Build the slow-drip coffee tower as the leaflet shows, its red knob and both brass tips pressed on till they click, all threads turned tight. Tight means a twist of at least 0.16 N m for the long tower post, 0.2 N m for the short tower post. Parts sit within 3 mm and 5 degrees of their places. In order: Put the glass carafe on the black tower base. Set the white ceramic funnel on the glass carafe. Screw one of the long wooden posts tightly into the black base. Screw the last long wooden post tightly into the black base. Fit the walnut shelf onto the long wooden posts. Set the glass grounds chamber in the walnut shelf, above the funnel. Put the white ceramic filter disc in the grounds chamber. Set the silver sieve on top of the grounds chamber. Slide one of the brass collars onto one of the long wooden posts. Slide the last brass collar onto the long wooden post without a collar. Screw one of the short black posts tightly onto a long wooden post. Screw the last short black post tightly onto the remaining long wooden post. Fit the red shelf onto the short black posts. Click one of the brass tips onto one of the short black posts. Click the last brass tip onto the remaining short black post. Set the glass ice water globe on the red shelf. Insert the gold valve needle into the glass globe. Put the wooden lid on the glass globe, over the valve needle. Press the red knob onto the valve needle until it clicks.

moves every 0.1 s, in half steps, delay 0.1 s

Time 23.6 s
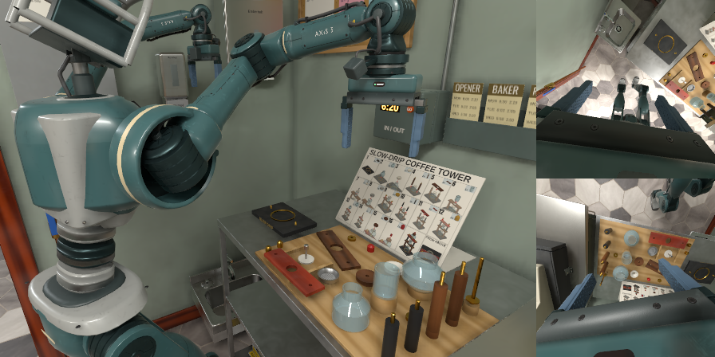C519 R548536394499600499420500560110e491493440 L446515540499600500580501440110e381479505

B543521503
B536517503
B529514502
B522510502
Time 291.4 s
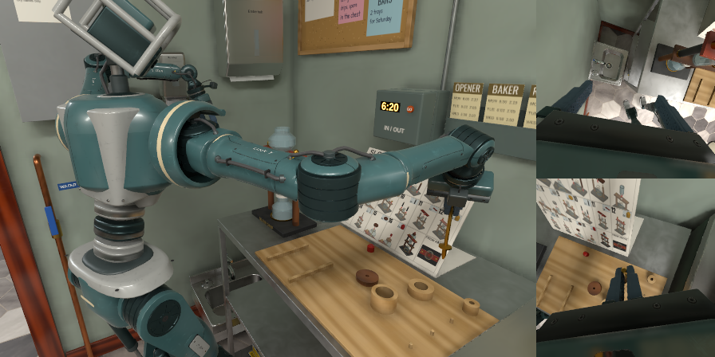C519 R600578419526583549589500454007e519539357 L440556572529596508550492414110e354497544

R424426592500488500500
R423426594502488501500
R423428594501488502500
R423428594501488502500
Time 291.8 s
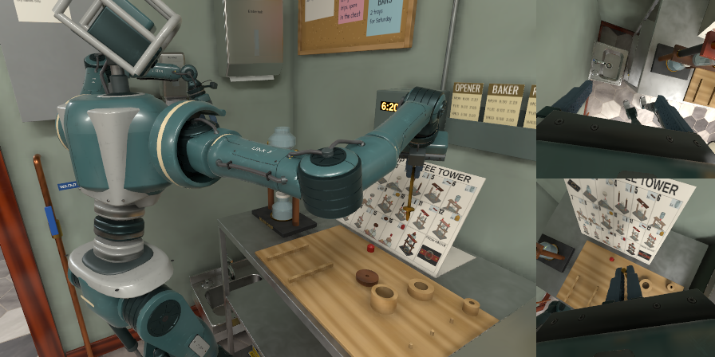C519 R584562438522583551592499462007e521537359 L440556572529596508550492414110e354497544

R423430594500488500500
R423432595500488500500
R423432595502488501500
R423434595502488501500
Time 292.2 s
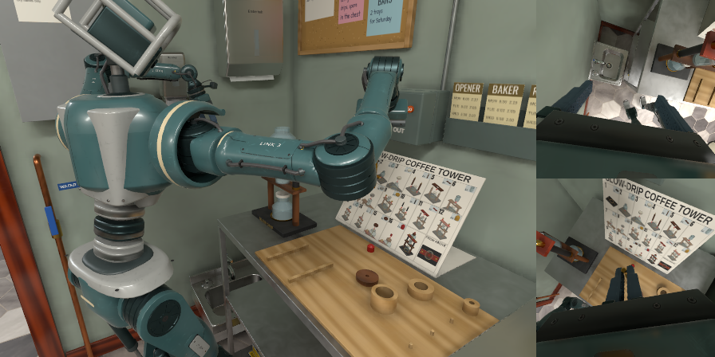C519 R568547458517583553595500469007e528534369 L440556572529596508550492414110e354497544

R421436595500488500500e534460575
R421436595500488500500
R421436597502490501500
R421442597502488501500
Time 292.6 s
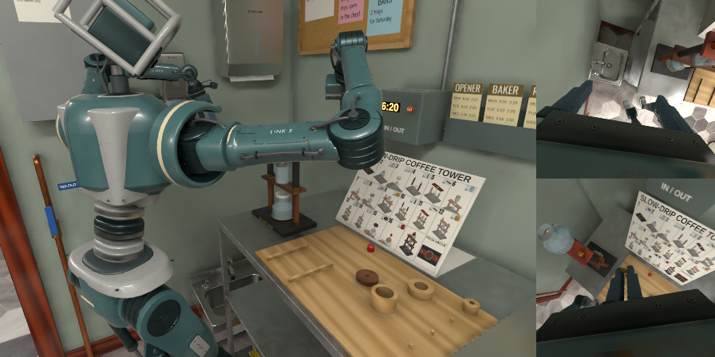C519 R551533478513583554598500478007e536526385 L441556572529596508550492414110e354497544

R420444599500488500500
R420444599500488500500e500444601
R418448600502488501500
R416454600502488499500
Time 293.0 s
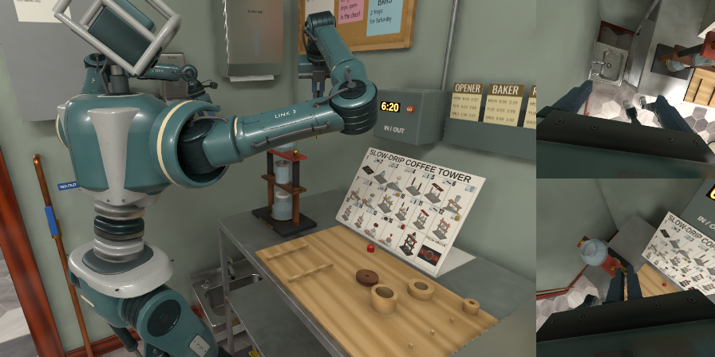C519 R534521499507583555599500486007e538515407 L441556572528596508550492414110e354497544

R415466602502488499500
R420478599502488501500
R436504578500490500500
R457534555500494500500
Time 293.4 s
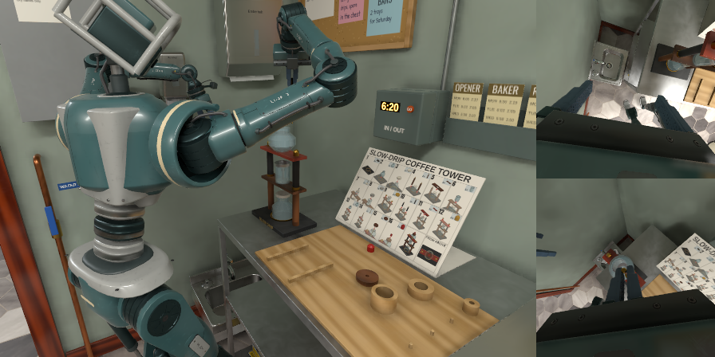C519 R519514518503583556600500494007e533506428 L440556572528596508550492414110e354497544

R478568527
R494590509502498501500e518536486
R501586498
R502564499
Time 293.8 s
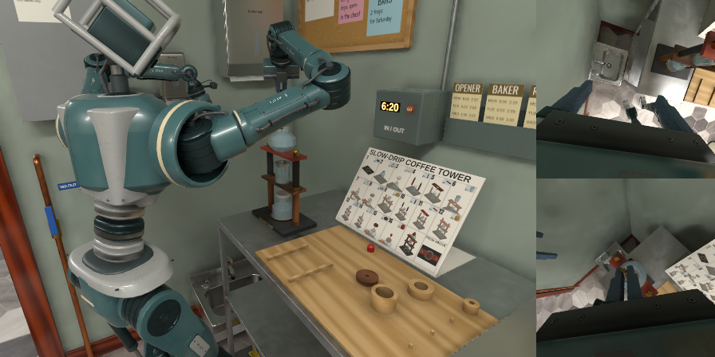C519 R510523528501583556600500498007e534510433 L440556572529596508550492414110e354497544

R501540498
R500522500
R500510500
hold
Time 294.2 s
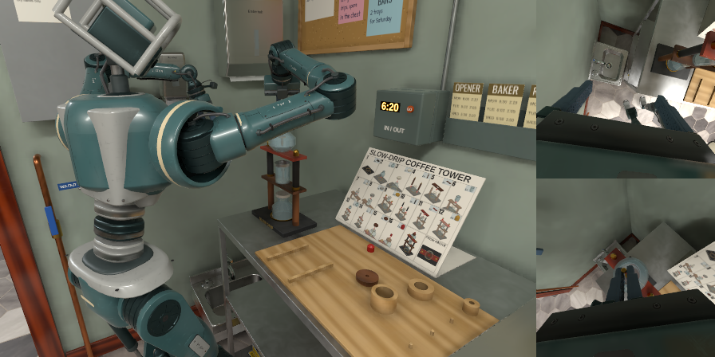C519 R510536528501582557600500498007e536515431 L440556572529596508550492414110e354497544

R500500500
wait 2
R501502498
R501506498498500499500
R501510498
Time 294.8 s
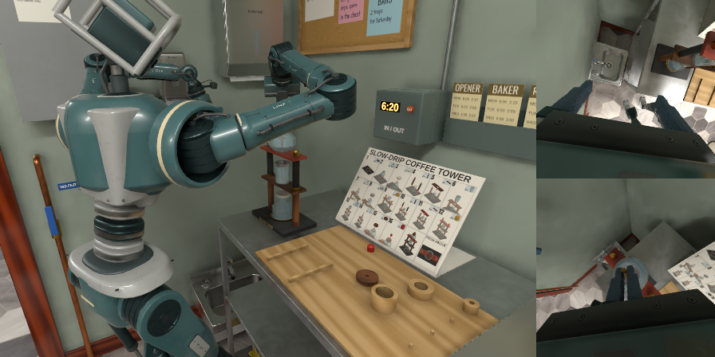C519 R511537528501582557600500498007e536515431 L440556572529596508550492414110e354497544

R500512500
R500510500
R500510500
R498510499
